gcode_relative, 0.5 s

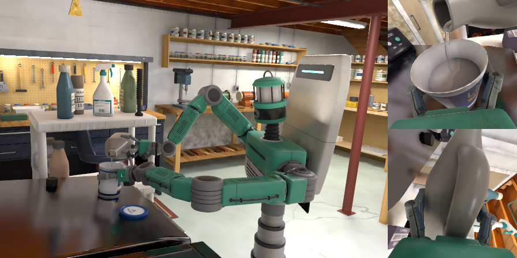R 703 -159 225, 100 -6 0, 0 -3 100, 94. L 739 -11 143, 78 -58 -24, -61 -79 -8, 102. Base. Camera 535 1350 629, -11 -97 -20, -99 10 5

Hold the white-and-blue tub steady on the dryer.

T1 G91 G1 X0.4 Y-0.3 Z1.9 A-1.2 B0.1 C0.0 S84.0
T2 G91 G1 X0.0 Y0.0 Z0.0 A0.0 B0.0 C0.0 S96.1
